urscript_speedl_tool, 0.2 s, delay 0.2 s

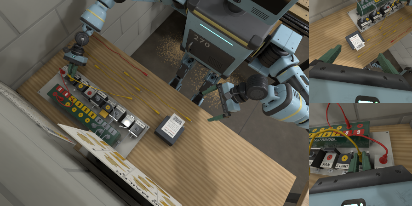R -387 1059 518, -33 53 -78, -92 -1 38, 11. L 285 809 274, -58 81 -8, -12 1 99, 110. Base. Camera 1140, 7 94 33, 100 -7 0

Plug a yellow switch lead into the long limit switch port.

speedl(in_tool([-0.007, 0.003, 0.000, 0.00, 0.01, 0.00]), a=5) # right
rq_move(255) # right
speedl(in_tool([0.000, 0.000, 0.000, 0.00, 0.00, 0.00]), a=5) # left
rq_move(0) # left
set_base([0.000, 0.000, 0.00])
